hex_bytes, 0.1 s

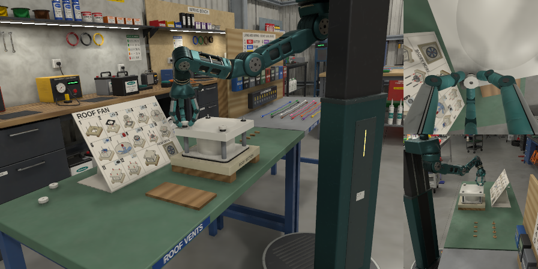R -79 242 1106, 1 100 0, 22 0 -98, 28, tips 0 -22 152, 19 11 153, -20 11 152. Base. Camera 1233, -2 26 97, 100 6 0

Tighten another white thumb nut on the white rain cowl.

80080080080180257BC458007C880282A80F8017DE81F7FF800800800
